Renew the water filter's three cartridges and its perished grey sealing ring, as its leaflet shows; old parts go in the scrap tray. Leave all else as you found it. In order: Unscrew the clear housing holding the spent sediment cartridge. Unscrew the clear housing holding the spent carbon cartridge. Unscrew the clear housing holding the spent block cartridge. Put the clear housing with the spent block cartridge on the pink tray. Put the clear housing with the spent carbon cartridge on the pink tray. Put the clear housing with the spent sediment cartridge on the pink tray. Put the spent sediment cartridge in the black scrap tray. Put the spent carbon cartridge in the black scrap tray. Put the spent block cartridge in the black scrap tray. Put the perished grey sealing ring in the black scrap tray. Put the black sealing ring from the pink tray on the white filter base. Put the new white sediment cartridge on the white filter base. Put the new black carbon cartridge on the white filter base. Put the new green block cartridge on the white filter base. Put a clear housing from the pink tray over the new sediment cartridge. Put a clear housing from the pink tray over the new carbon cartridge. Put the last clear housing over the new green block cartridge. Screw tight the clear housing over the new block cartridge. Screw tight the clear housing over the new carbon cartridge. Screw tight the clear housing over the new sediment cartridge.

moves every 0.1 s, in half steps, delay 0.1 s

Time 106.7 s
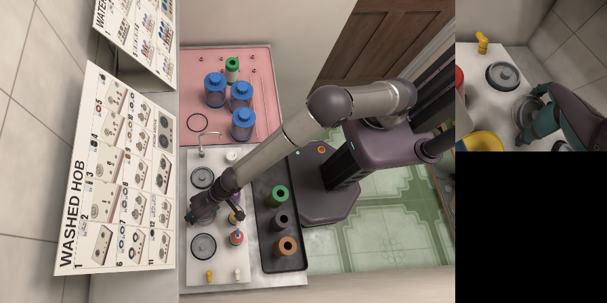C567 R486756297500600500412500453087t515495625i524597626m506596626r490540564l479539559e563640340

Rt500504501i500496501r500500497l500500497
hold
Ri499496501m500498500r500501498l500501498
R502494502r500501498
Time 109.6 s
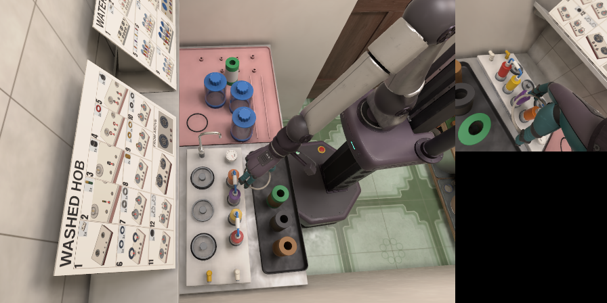C567 R533722324500600500414500449086t515495625i524597626m506595625r490541559l478541554e598599370

R561598569
R557604562500496500500
R552610554498496500500e393578566
R546616544e385596559
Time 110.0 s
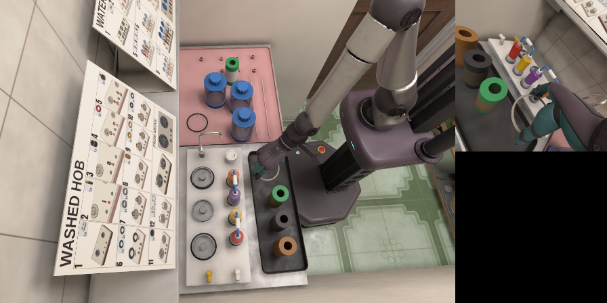C567 R542737334500600500415500447086t515495625i524597626m506595625r490541559l478541554e587605380

R533614529e386608541
R519608517e397608522
R508588506
R504566502
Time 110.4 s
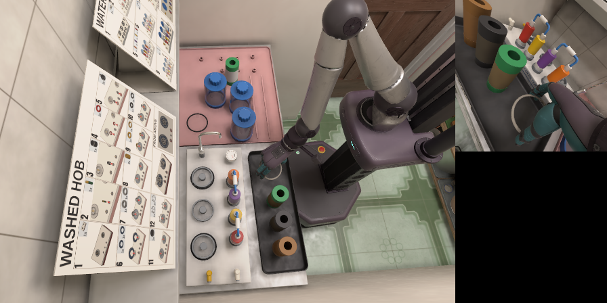C567 R548758340500600499416500446086t515495625i524597626m506595625r490541559l478541554e565626388

R502538502
hold
hold
hold
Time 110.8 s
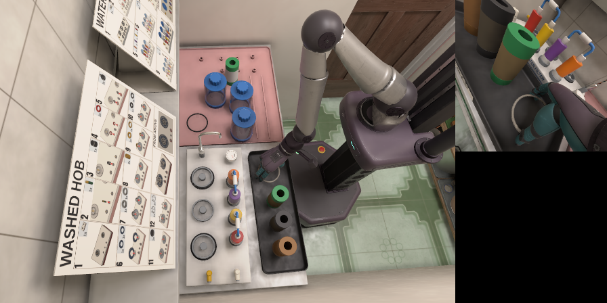C567 R548765340500600499416500446086t515495625i524597626m506595625r490541559l478541554e561631388

hold
hold
R502500500
R502500498
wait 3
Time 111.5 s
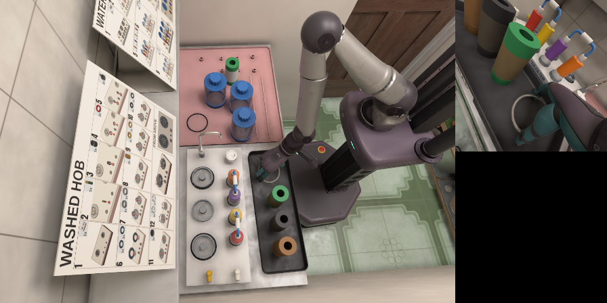C567 R548765340500600499416500446086t515495625i524597626m506595625r490541559l478541554e561631387

R502496502t500503500i500497500
R502492502t500501500i500499500
R502480502t500499500i500501500m500501500
R502464500t500497499i500503500m500504500
R502446500t500497499i500504500m500505500
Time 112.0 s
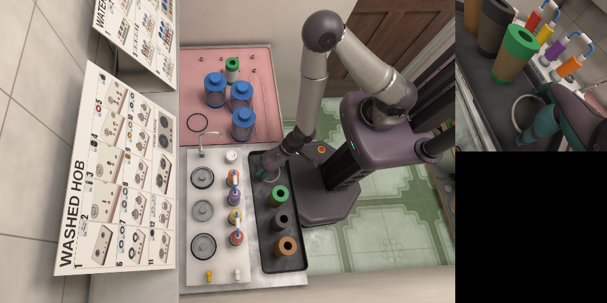C567 R548764340500600499416500446088t515494625i524598626m506595625r490541559l478541554e563628387

R502436500
R502450502t500499500i500504500m500506500r500500502l500499502
Rt500499500m500505500r500498503l501498503
Rt500499500m500504500r501498504
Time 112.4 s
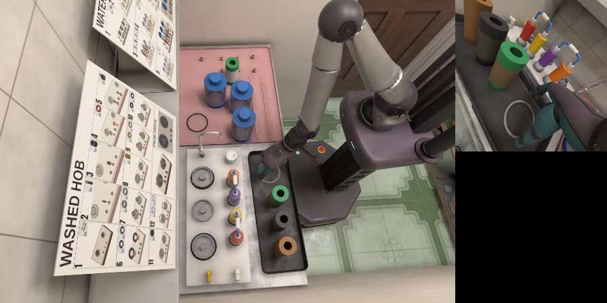C567 R548755340500600500416500446094t515491624i524602625m506600626r490541559l478541554e569620387

Rt500499500i500501500l501499503
Rr500500502
Rr500500502
Ri499500500m500499500l500500501
Rt500499500i497500500m499486499r500500501
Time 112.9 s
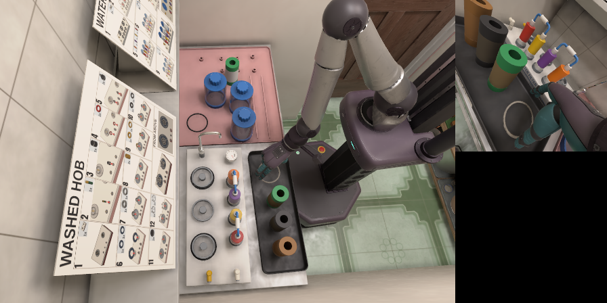C567 R548754340500600499416500446096t515490624i524604625m506604626r490539564l479539558e570619387

Rt500498499i494501499m498456485
Ri493501499m499444461r500501501
Rt501499500m501458453l500500501
Ri497503499m502483465
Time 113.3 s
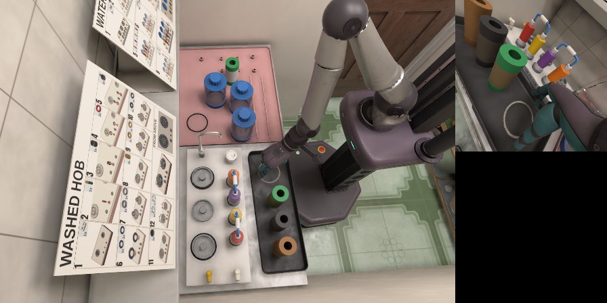C567 R548754340500600499416500446074t514488623i517603625m505552600r490540565l479539559e570620387

hold
Rm500499495
hold
R486494509t500511501i500489501
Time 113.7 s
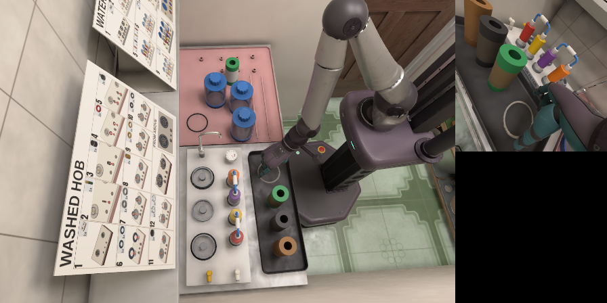C567 R548754340500600499416500446071t515488623i515605624m506544575r491540566l479539560e570620387

R459484524500502500500
R428472541500506502500t500513501i500485497
R408466554498508502500t500510496i500487489
R393464562498510502500t500512489i501485483
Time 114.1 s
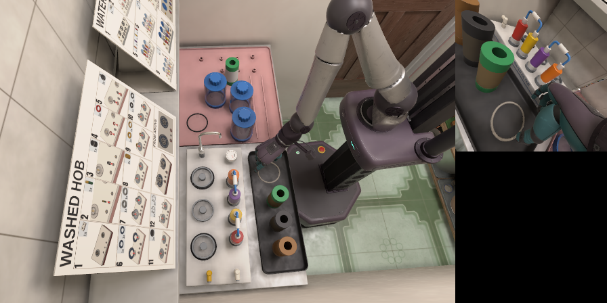C567 R538751345499600499414499448047t516503624i515587621m506543574r491540566l479539560e574617392

R387468567498510502500t500513483i501489486
R385476567500510502500i501490493
R383488567500510502500t501511492i501490499
R381498565500508502500t501510497i501488500
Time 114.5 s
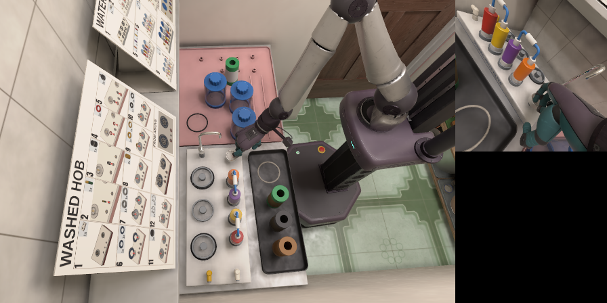C567 R521747355499600499412498453028t516516608i517574608m506543574r491540566l479539560e576617399

R381506565500508500500t501510499i501493500
R383514567500508500500t501509499i501495499
R385518569i501497500
R387522571500506500500t501505500i500497500
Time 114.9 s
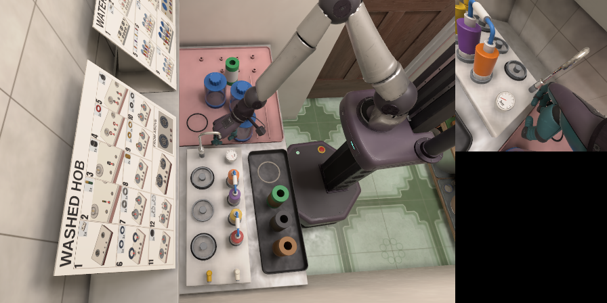C567 R500748366499600499410499457011t517528607i518565608m506543574r491540566l479539560e572625406

R389522575t500498499i501496499m500500499
R393520578502506500500t500499500i500499500m500501500
R393518580t500500499i500497499
R397522578502504500500t501508498i501493497m500500498r499500498l500501498
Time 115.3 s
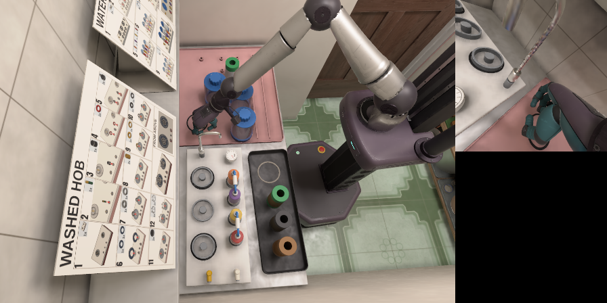C567 R481752379500600499409500459009t517529606i518561607m506544574r491540566l479539560e567638413

R401532576500504500500t500501499i500499499m501500500r499500500l501500500
R421544561t500501501i499503501m500500501r500500501
R452556538l500500501
R479552517
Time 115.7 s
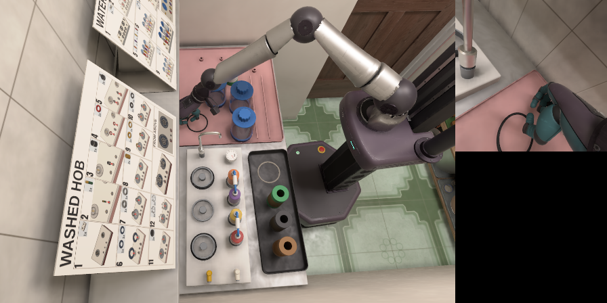C567 R464759392501600499408500461006t518532606i518561607m506544574r490540566l479539559e560657417

hold
R500512500
hold
hold
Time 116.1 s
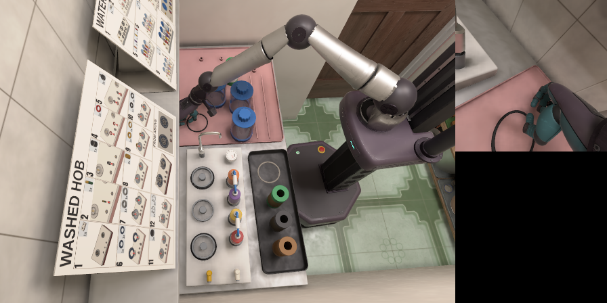C567 R463764392500600499408500461006t518532606i518562608m506544574r490540566l478539559e559661417

hold
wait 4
R502516498
R502532498502500500500
R502540498
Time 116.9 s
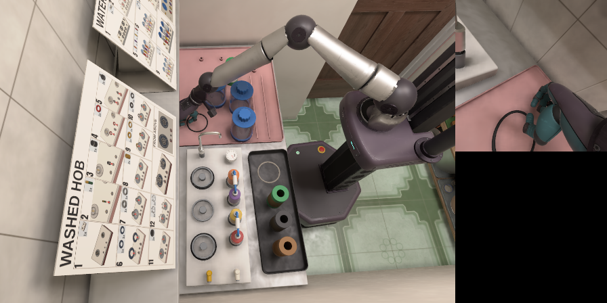C567 R463766392500600500408500461006t518532606i518562608m506544574r490540566l478539559e558662417

R502532498
R502518500
hold
hold
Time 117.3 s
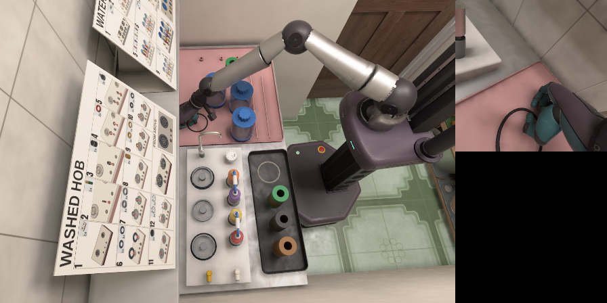C567 R463770392500600500408500461006t518532606i518562607m506544574r490540566l478539559e558665416

hold
Rt500505500i501496501
hold
Ri501496500
Ri500495500
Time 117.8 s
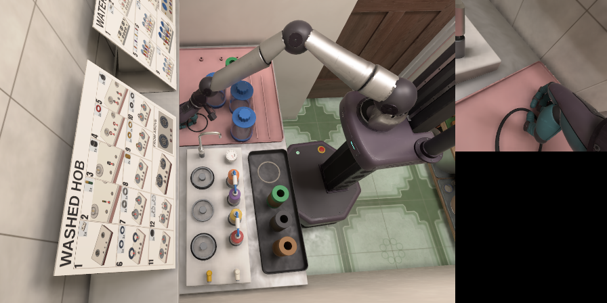C567 R463770392500600500408500461000t518537606i519559608m506544574r490540566l478539559e558665416

Ri500495500
Rt500496500
Ri500496500
Rt500500499i500499499
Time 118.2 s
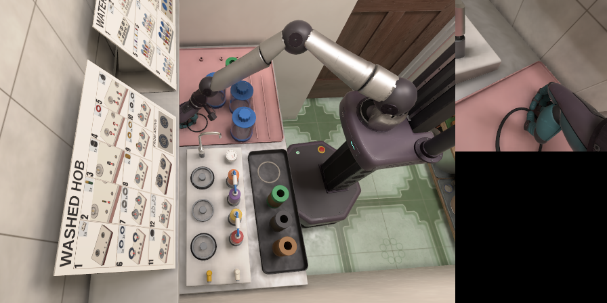C567 R463770392500600500408500461000t518535606i519554607m506544574r490540566l478539559e558665416

Rt500505498i500498498m500500497r500500497l501500498
Ri500498499
Rm500500497r500500497l501500497
Rm500500497r500500497
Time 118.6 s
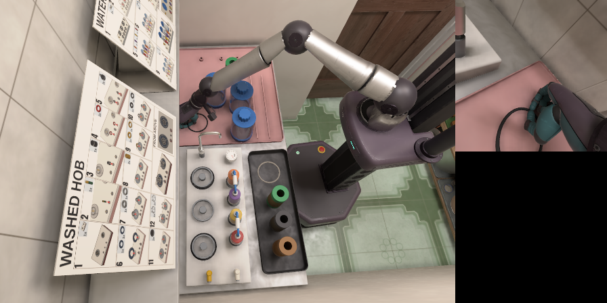C567 R463770392500600500408500461000t518537606i519553606m506544571r490540563l479539557e558665416

R502498498t500503499m500500497l500500498
R502494498i500498500m500500497r500500497l500500498
R502486498i500497499m500500497r500500497l500500498
R502476500t500504499m500500497l500501498
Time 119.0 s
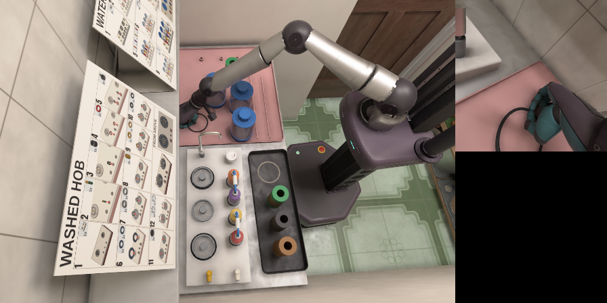C567 R464770392500600500408500461000t518537606i519552607m506544568r491540560l479540555e558665416

R502466500m500500497r499501498l500501498
R502456500
R502458500
R502472500i501497499m500501499r500501499l500501499
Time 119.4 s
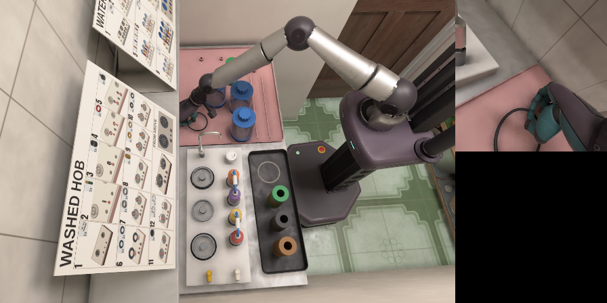C567 R463764392500600500408500461000t518537607i519552607m506544565r490541558l478541553e559660416

R502486500
hold
Rt500505497i500496498r500501499
hold
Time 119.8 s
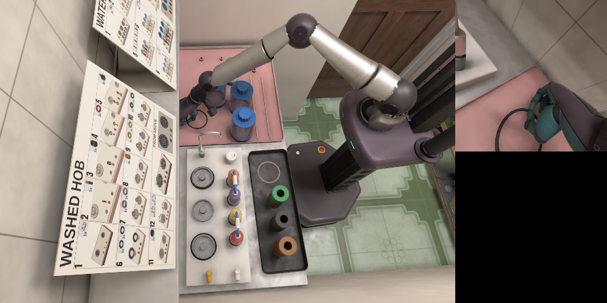C567 R463762392500600500408500461000t518537607i520552607m506545564r490542558l478541552e559659416

R504494498
R512470489
R525442479500498500500
R539412468
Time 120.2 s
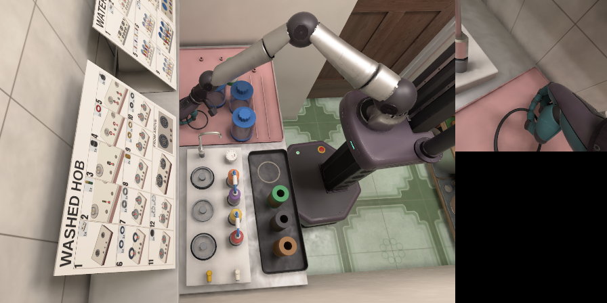C567 R465758391500600500408500461000t517537607i519552607m506545564r490542557l478542552e560654416

R548396462498498500500
R552386458498498500500
R552384456
R552382454
